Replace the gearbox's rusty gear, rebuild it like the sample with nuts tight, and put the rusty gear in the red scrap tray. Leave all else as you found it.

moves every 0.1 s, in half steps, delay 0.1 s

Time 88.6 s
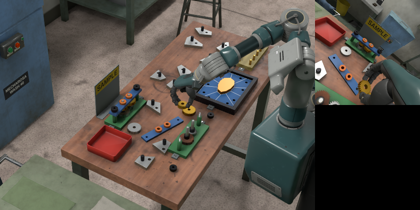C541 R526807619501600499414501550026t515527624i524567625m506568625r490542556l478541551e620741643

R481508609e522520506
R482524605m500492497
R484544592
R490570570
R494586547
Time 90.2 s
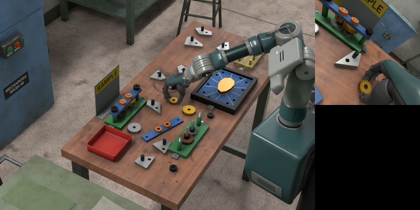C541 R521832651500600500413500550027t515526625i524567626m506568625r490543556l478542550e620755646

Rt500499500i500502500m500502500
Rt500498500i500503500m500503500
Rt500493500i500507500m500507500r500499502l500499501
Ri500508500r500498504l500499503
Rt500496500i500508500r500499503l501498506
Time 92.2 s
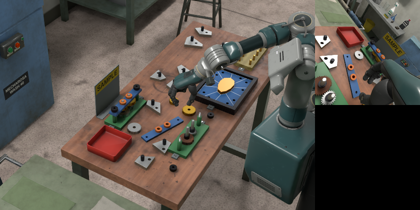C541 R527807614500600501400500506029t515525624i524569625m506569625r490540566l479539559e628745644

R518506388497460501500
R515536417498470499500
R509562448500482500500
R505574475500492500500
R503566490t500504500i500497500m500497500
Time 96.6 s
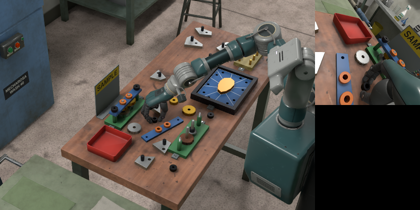C541 R502832622500600500400500497023t515528624i524566625m506567624r490542557l478541551e601755643

Rt500498500r500500504l501499505
R499496497r500500503
R501484498r500500502l501500503
R501468498t500497500i500503500m500504500r500500502l501499502
R503446495t500491500i500509500m500509500r500500502l500500502
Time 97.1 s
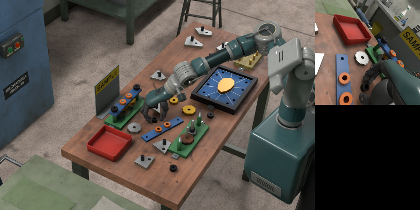C541 R502830622500600500400500496029t515525624i524569625m506568625r490541563l479539558e602755643

R507428488t500486500i500514500m500514500r500500502
R520414477500496500500m500511500l500500501e527456497
R537412459500492500500r500499501
R559430441500490500500i500502500
R572454426500488500500i500501500
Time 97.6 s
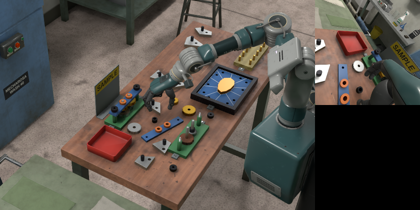C541 R508812616500600500400500493057t515511624i524583625m506583626r490541566l478539560e608746643

R581478419500486500500
R580494417500484500500e544494500
R576512419499486497500e537500503
R566526429499488497500e526506503
R542552455e508522507
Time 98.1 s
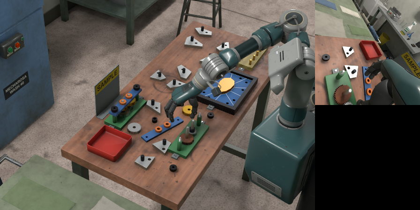C541 R527809597500600500402500482058t515510624i524583625m506583625r490540566l478539560e620742643

R518574480e492536509
R503580495e485540510
R499568497
R500548496
R502532497
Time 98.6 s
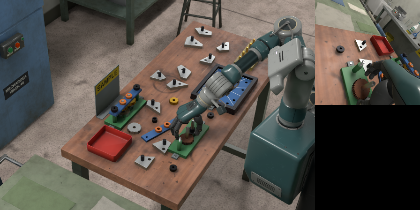C541 R531826594501600500402501480058t515510624i524583625m506583625r490540566l478539560e618750645

R502516497
hold
R499500497
Rt500504500i500496500m500497500
Rt500510500i500491500m500491500
Rt500512500i500488500m500488500
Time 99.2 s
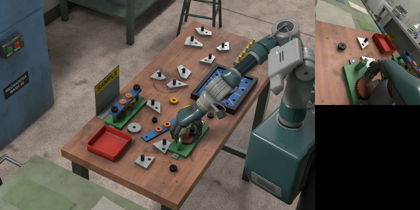C541 R531829594500600500402500480057t515511624i524583625m506583625r490540566l478539560e617753645

Rt500511500i500489500m500489500
Rt501511498i499495499m500495498r500500499l501500499
Rt503530492i498487497m500488495r500500497l501501498
Rt505545482i497479494m499480492l501501497
Ri498478494m499479492r500500497
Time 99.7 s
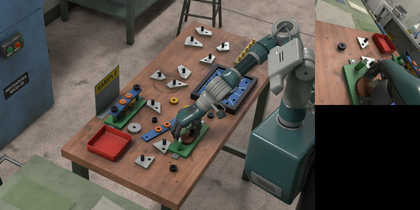C541 R531829594500600500402500480041t515519624i524576625m506576625r490541564l479539558e617753645

Rt505545481i497473493m499475491r500500497l501500498
Rl500500498
Rr500500497l500500498
Rt505544482i497475493m501477492l500500498
Rt505541484i497477494m501479493r500501497l500501498
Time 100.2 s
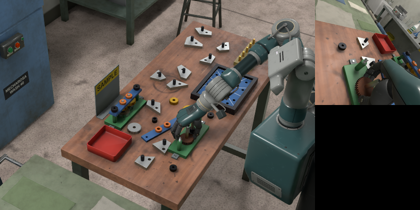C541 R531829594500600500402500480040t514520624i524575626m505575625r490540560l479540554e617753645

Rt504537486i498479494m500481493l500501498
R501496498t503535488i498480495m500482494r500501498l500501498
R501490498t503533489i497481495r500501498
R501484498i497482496m500483495l500501499
R499478497t503532490r500501499
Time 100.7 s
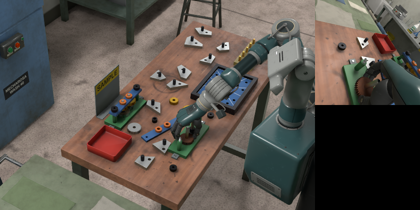C541 R531828594501600500402501480041t515520624i524575626m506575626r490542556l478541551e618752645

R499474497r500501499
R499474497
R499476497
R499478497t503534489i497480495m500482494
R499474497
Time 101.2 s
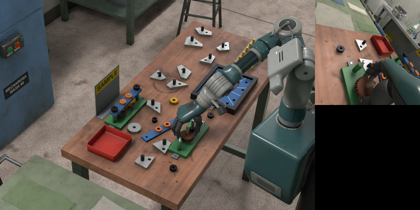C541 R531824594501600500402501480041t515520624i524576626m506575626r490543556l478542551e619751645

hold
Rt502535488m500481493
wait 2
R499482497t502534489m500483494
R499466497t501530491i498482496m500484495
R499444497t501528492i498483496m500485495
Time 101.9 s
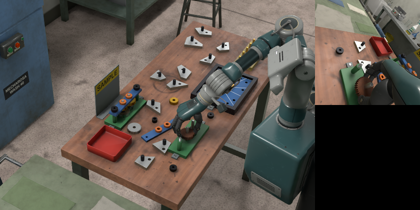C541 R531822594501600500402501480041t515520624i524576626m506575626r490543556l478542551e619749645

R495432497t501526493i498484497m501486496e512462491
R472434496t500525493i498485497m501487496e487464490
R444444493t500525494i498486497m500488496e457464487
R415468488500502500500t501525494i498487497e421478485
R395496486i498488497e403488481
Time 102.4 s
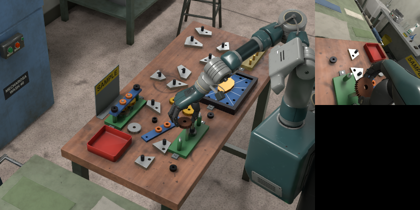C541 R526808593500600500402500480041t514518624i524575626m507575626r490543556l478542551e617741643

R389508485500502500500t503524495m500489497e396498477
R388506487500502500500
R389500485500504500500
R389500485
R388500487502504501500
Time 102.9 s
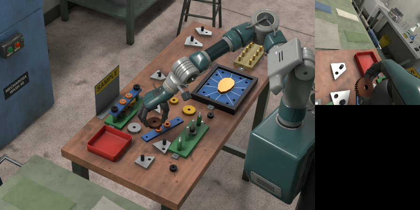C541 R498807590501600500402501482042t514518625i524574625m506575625r490543556l478542551e591740636

R388502487
R390506488501504503500
R394514488
R415536491e430538453
R443554491502502501500e447538463
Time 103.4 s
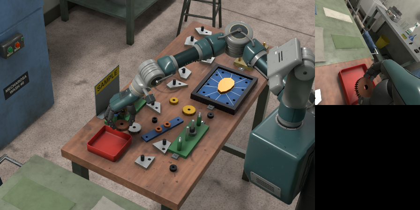C541 R470809587501600500401501484042t514518625i524574625m506575625r490543556l478542551e569746624

R472554496
R492542498
R500522500
hold
Rt504524495m500490497
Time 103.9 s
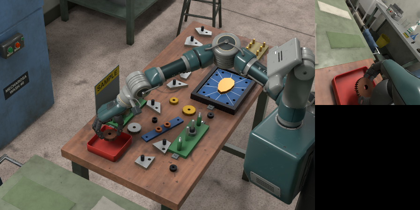C541 R462819586500600500401500485042t514518625i524574625m506575625r490543556l478542551e562753619

hold
hold
R503510499
R503524499
R504544498
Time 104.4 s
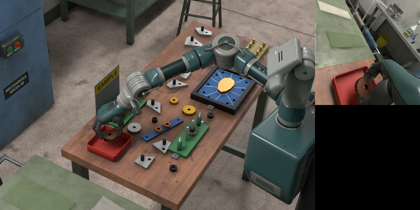C541 R462820586500600500401500485042t515518625i524575625m506575625r490543556l478542551e562753619

R502550497
R502546497
R501530498
R502516497
Rt501524494i498488498
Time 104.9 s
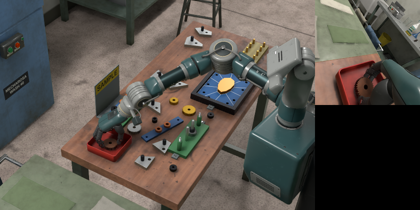C541 R462831586500600500401500485042t515518625i524575625m506575625r490543556l478542551e560759619

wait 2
R501502498t501512498i499494499m500495499
Rt501500500i500499500m500499500
Rt500499500i500501500m500501500
Rt500499500i500502500m500502500
Rt500499500i500502500m500503500
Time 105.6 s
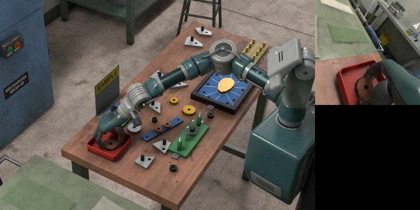C541 R462831586500600500401500485045t515516625i524576626m506575625r490543556l478542551e560759619

Rt500498500i500503500m500503500
Rt500493500i500506500m500508500r500499504l501498502
Rt500495500i500507500m500508500r500499503l501498503
Rt500498500i500506500m501507500r500498506l501498506
Rm501505501r500499504
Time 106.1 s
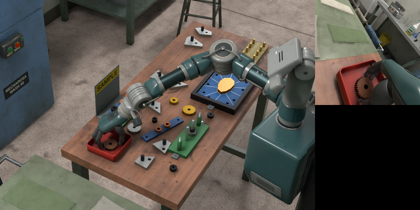C541 R462831586500600500401500485057t515510625i524583625m506583625r490542559l479540554e560759619

R501494498
R501482498m500502501r500500502l500500502
R499468497i500498500m500499500r500500502l500500502
R500458496i500497500m500497500r500500502
R502450497t500499500i500499500m500498500r500500502
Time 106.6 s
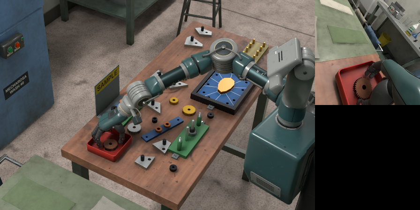C541 R462828586500600500401500485059t515511625i524585625m507586626r490541564l479539558e561758619

R503442499500504500500
R506436506500522500500
R515430513498548499500
R522436522499574497500e508410474
R526452527501590498500e499416461
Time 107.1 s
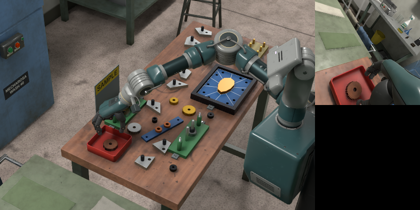C541 R464814587500600500400500500058t515510625i524584625m507584626r490541565l479539559e563747619

R526470527502596497500
R526484527502598497500
R527490529501600498500e472490461
R527496529501600498500e467520472
R527500529501600498500e464554486
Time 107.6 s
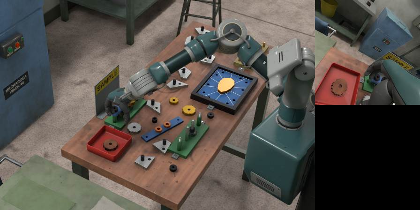C541 R470806595500600500432500573058t515510625i524584625m507584626r490541565l479539559e561733609

R528506528502598497500e461578492
R529510530502598497500e458594492
R530514529500600496500e461600484
R530524529499600497500e462590474
R530536529499598497500e465572464
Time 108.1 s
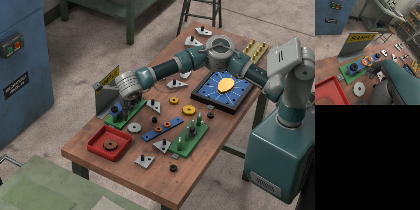C541 R477806603499600500511500599058t515510625i524584625m507584626r490541565l479539559e553750607

R527550525499588497500
R524562518501570498500
R516564512501544498500
R509550505501520498500
R504530500500506500500
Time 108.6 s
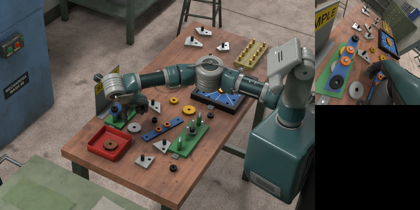C541 R482819609500600500570500571058t515510625i524584625m507584626r490541565l479539559e547765600

R502512497
hold
hold
hold
R504510498
R505520496
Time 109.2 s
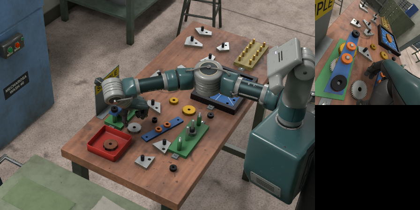C541 R483823609500600500572500569058t515510625i524584625m507584626r490541565l479539559e546767599

R505532496
R502536497t500502500i500497500m500497500
R502534497t500508500i500492500m500491500
R504524498t500503500i500496500m500495500
R503512499t500506499i499497500m500497499
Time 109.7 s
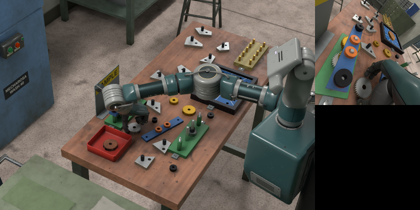C541 R483830609500600500572500569052t515513625i524580626m507580626r490541565l479539559e546771599

Rt501514498i499493499m500494498r500500497l500501498
Rt501522496i499489498m499490497l501500497
Rm499490497r500500497l501501497
Rt501520495i499489498m500488497r500500497l501501498
Rl500500498
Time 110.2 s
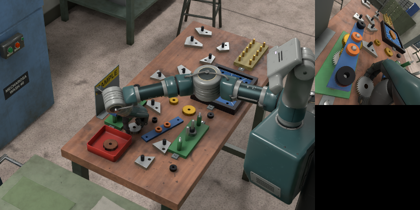C541 R483832609500600500572500569042t515519624i523576625m506576625r490541562l479540556e546772599

Rt502520496r500500497l500500498
R504498498l500500498
Rr500501497l500501498
hold
R503498499l500501498
Rt501521495r499501498
hold
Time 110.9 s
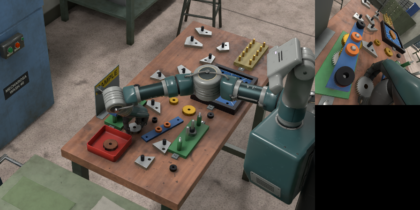C541 R483832609500600500572501569042t515519624i524576625m507576625r490541557l478541552e547772599

R501492498
R501480498
R504462498500498500500
R506444497500494500500
R517426494500478500500
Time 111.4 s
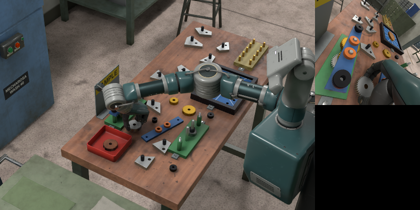C541 R483827609500600500572501570042t515519624i524576625m507576625r490542556l478541551e547770600

R529414489500458500500
R543416485500436500500e556414571
R554432482499420502500e570394570
R561452477499412502500e580402566
R565468475498406499500e585430565
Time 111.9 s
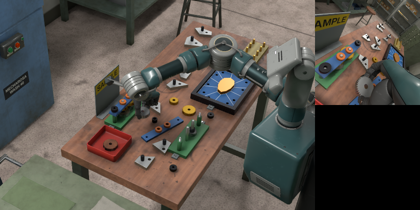C541 R492809606499600500530500595042t515519624i524576625m507576625r490542556l478541551e558751614

R565480475498404499500e590458565
R564488477500404500500
R563494474499404502500e600500566
R563496474499402502500e607512563
R563498474498402499500e613520560
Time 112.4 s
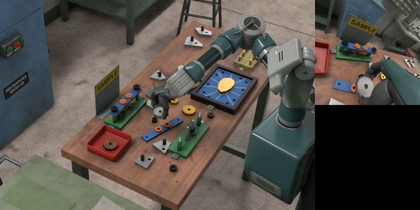C541 R508805601500600500450500586042t515519624i524576625m507576625r490542556l478541551e581741631

R562496476500404500500e615520549
R562496476499404502500
R562496476499404502500
R560500476499408502500
R551506479499418502500
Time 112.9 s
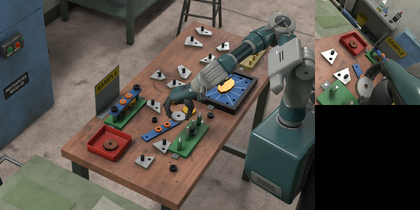C541 R524805596500600501402500520042t515519624i524576625m507576625r490542556l478541551e610746643

R539512483497436501500
R522520490498460499500
R511522493498480499500e515510502
R505516496
R502504497
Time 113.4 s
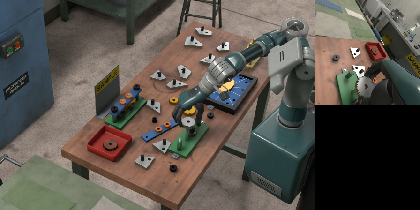C541 R531810593500600500402500479042t515519624i524576625m507576625r490542556l478541551e623752645

hold
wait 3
R498500496
hold
hold
hold
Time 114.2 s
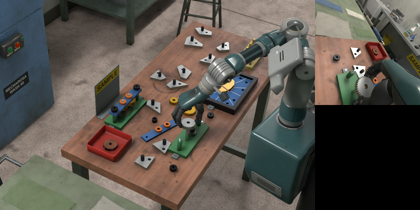C541 R531810593500600499402500479042t515519624i524576625m507576625r490542556l478541551e623752645

R501506498502504501500
R501516498502508501500
R501526498
R502530497
R502538497
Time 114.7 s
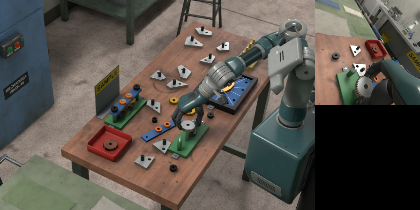C541 R531814594500600500401500483042t515519624i524576625m507576625r490542556l478541551e622753646

R502548497
R501554498
R501552498
R502540497
R502526497
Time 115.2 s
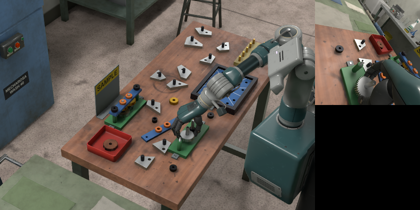C541 R531827594500600500402500483042t515519624i524576625m507576625r490542556l478541551e621761647

R501512498501502498500
R501504498
hold
hold
Rt501511498i500495499m500494499
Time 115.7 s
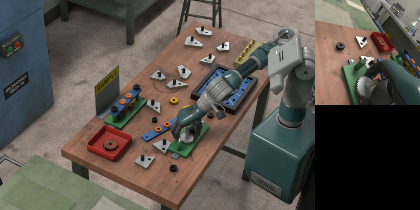C541 R531829594500600500401500483042t515519624i524576625m507576625r490542556l478541551e620762647

Rt500499500i500499500m500499500
Ri500501500m500501500
Rt500498500i500501500m500501500
Rt500498500i500502500m500502500
Rt500497500i500502500m500502500
Rt500493500i499507500m500507500r500500503l500499502
Ri500505500m500505500r500499504l501498505
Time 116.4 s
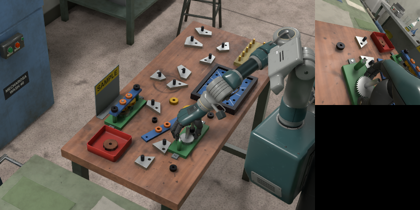C541 R531829594500600500401500484049t515516624i524579625m507579625r490542556l478541551e620762647

Ri500503500m500503500r500498507l500499504
hold
R499492497r500499504l500500502
R499480497e504480500
R499460497r500500502l501500502
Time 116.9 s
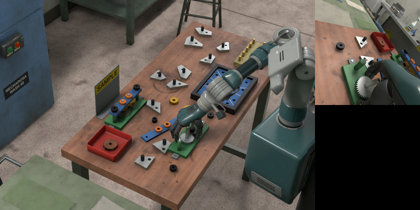C541 R531828594500600500401500484059t515510624i524584625m507584625r490540564l478540556e620762647

R500438496
R495422501t500507500i500494500m499494500l501499502
R488414509t500512500i500489500m499489500r500500501
R467430530500504500500t500512500i500488500m500488500
R442462552500508500500t500500501i500499500m500499500
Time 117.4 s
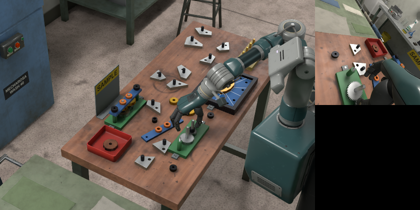C541 R530813595500600500401500483048t515516624i524578625m506579625r490540566l479539559e622753646

R425492570500510500500t500505499i500498499m500498499r500501499e467496497
R418502575500510500500t499500500i500498500m500497500r500501500e458500497
R420508576500512500500t500504500i500496500m500495500e454506497
R424522572500512500500t500503500i500496500m500496500e451516497
R438542561502510501500t501505499i500499500
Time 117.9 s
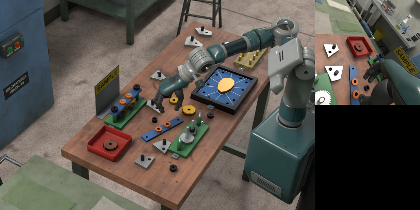C541 R513808611501600500400501491035t515522624i524572625m506571625r490541566l479539559e613751645

R456560541t501512497i499495499m500494498r500500497l500501498
R476562521t500501500i499500500m500499500r500499500l500501500
R492550507t500506499i500496499m500497499r500500499l500500499
R498530499t499494502i501501501m500503501r500500501l500500501
Rr500500501
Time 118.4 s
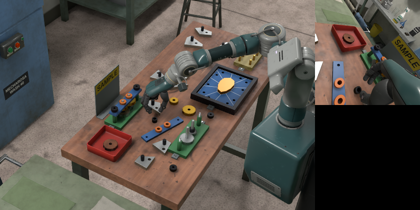C541 R502822622501600500400501496022t516530623i523567624m506566624r490540565l478539558e605759645

R499504497500502500500
R501500498t500498500
hold
hold
hold
R499508497
